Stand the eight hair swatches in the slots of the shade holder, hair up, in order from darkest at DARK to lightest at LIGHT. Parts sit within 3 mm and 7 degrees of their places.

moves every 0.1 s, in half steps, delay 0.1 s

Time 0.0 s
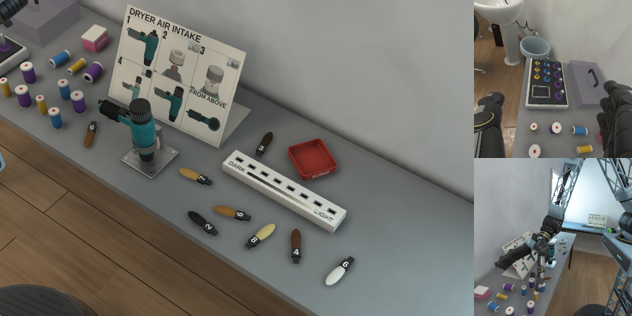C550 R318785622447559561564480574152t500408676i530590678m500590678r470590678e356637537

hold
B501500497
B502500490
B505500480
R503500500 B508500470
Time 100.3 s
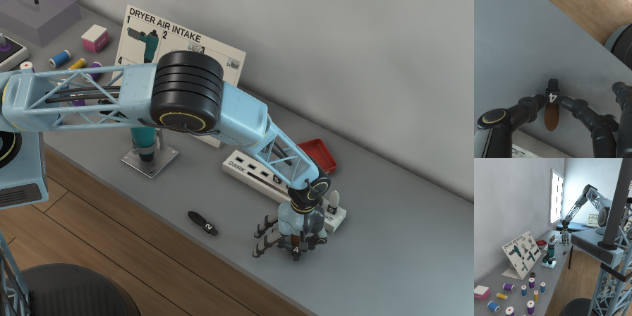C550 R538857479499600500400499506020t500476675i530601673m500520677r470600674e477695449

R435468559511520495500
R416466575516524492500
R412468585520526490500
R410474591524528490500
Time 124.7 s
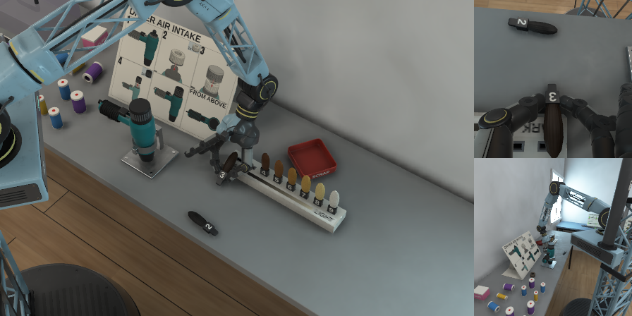C550 R490857540469588464420496559020t500477676i530611669m500520679r470606671e463695539

R495478489518498481500
R498472489529498469500
R507466490537498462500
R516464492541500460500
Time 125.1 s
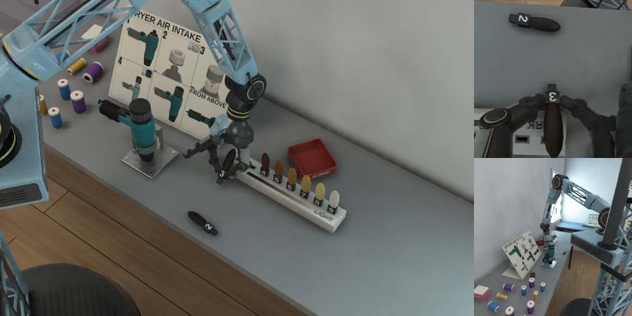C550 R490853538484596477419500558020t500477676i530611669m500520679r470606671e461683534

R527464497545500458500
R535464503547498458500
R541466507549498456500
R548476515550498457500
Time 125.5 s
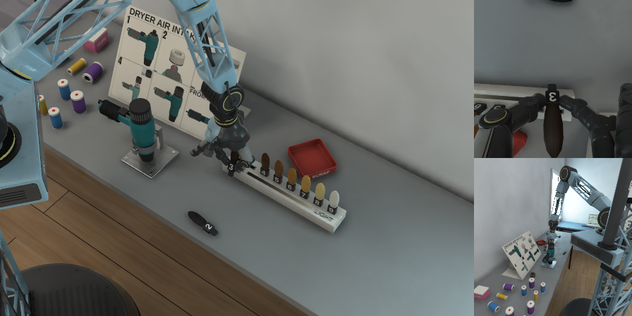C550 R498845539516598511419506559019t500477676i530610669m500519679r470606671e459666514

R551486524549498459500
R541500525538498471500
R526512521524498483500
R511514513511500491500
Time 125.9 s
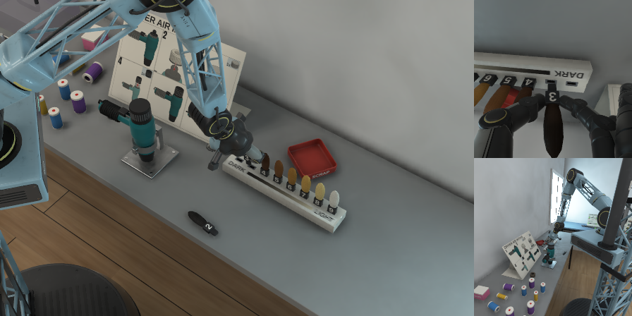C550 R506843544535587534420508560019t500477676i530611669m500519679r470606671e465669500

R504508505505500496500
hold
R501500498
hold
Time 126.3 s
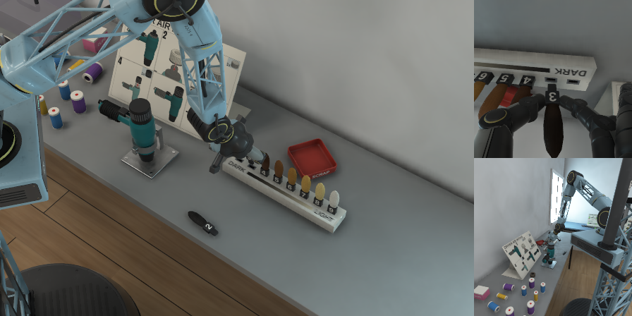C550 R507844545537585537420508560019t500477676i530611669m500519679r470606671e468672498

R500502500507500497500t500507498i500501499m500487495
R498508499517502493500t500511496i500500499m500482492r500504497
R501510496523504492500i500499501m500481492r500503498
R505510493517504497500t500512496i500495503
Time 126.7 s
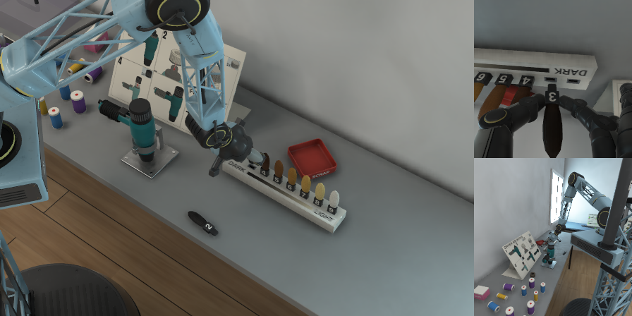C550 R507845545539582542421506562018t500477676i530610669m500519678r470606672e470675494

R506508495509500501500i500492505r500502498
R505508496i500495503
R502510497503500502500i500496502
R502510497504500505500i500497502
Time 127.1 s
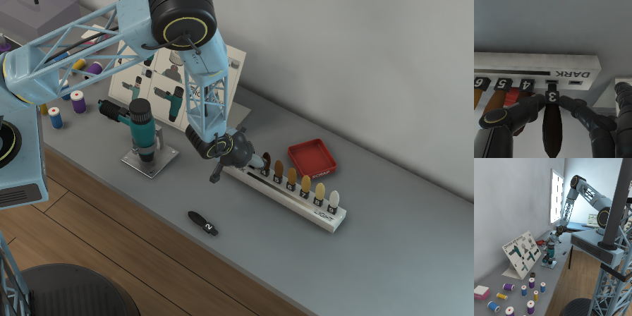C550 R508847544539579547422502562018t500477676i530604672m500518678r470603674e474680485

R501510498504500505500
R500500500500500500500i500497501
Ri500499500
hold
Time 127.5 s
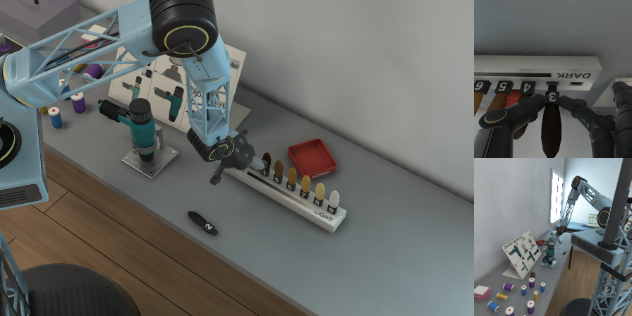C550 R508847544539579548422500562018t500477676i530600674m500518678r470602674e474681483

R500500500i500497501
R500500500502500501500
hold
Ri500496501
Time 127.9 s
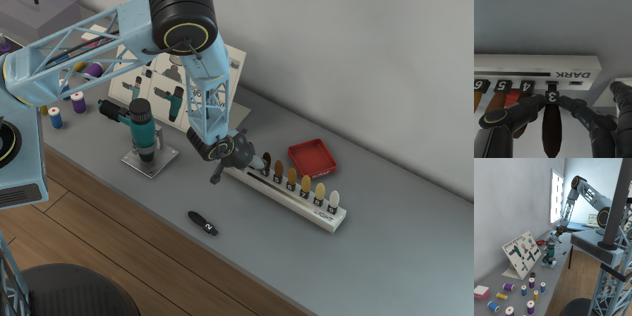C550 R508847544538579548422500563018t500477676i530598675m500518678r470602674e474680483

hold
R500494500500500503500
R499490502496498502500
R497484505480496503500e477464543
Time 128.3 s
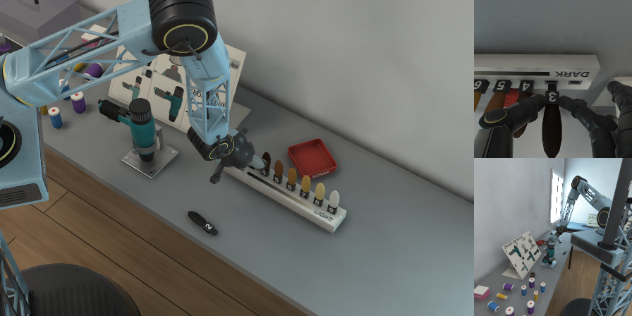C550 R508846544538579548422499563018t500477676i530594676m500518678r470602674e474680483

R492486511473494503500e469456571
R491490513479496502500e476468557
R495496504e489486529
hold
